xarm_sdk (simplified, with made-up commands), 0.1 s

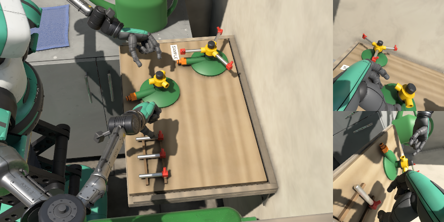R 450 -20 83, 52 3 -85, -6 100 0, 28, tips 15 16 124, 15 76 125, 6 43 74, -10 40 66, -22 39 59. L 446 235 122, 37 -76 -53, -90 -44 1, 40, tips 15 -7 125, 15 -82 126, 6 -43 75, -10 -40 66, -21 -39 59. Base. Camera 436 -788 1191, 4 60 -80, 100 -6 1
right.set_servo_cartesian([450.1, -19.7, 83.0, -180.0, 31.3, -176.4])
right.set_gripper_position(251)
right.move_thumb(15.2, 16.5, 124.0)
right.move_index(14.8, 76.5, 124.9)
right.move_middle(6.1, 43.2, 73.9)
right.move_ring(-9.7, 40.0, 65.7)
right.move_little(-21.5, 39.1, 59.5)
left.set_servo_cartesian([446.2, 235.2, 121.7, 179.3, -57.8, -63.5])
left.set_gripper_position(357)
left.move_thumb(15.1, -7.4, 124.7)
left.move_index(14.8, -82.0, 125.6)
left.move_middle(6.1, -43.4, 74.6)
left.move_ring(-9.8, -40.3, 66.2)
left.move_little(-21.2, -39.2, 59.4)
base.move(0.0, 0.0, 0.0)

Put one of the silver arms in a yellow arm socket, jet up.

right.set_servo_cartesian([452.5, -22.7, 73.6, -179.7, 31.1, -176.7])
right.set_gripper_position(253)
right.move_thumb(15.3, 17.1, 124.1)
right.move_index(14.8, 76.6, 124.9)
right.move_middle(6.1, 43.2, 74.0)
right.move_ring(-9.8, 40.0, 65.8)
right.move_little(-21.5, 38.6, 58.9)
left.set_servo_cartesian([444.6, 237.3, 116.5, 179.2, -60.6, -62.2])
left.set_gripper_position(312)
left.move_thumb(15.2, -9.7, 124.7)
left.move_index(14.8, -77.0, 125.6)
left.move_middle(6.1, -43.6, 74.7)
left.move_ring(-9.8, -40.7, 65.9)
left.move_little(-21.0, -39.1, 59.3)
base.move(0.1, 0.0, 0.0)
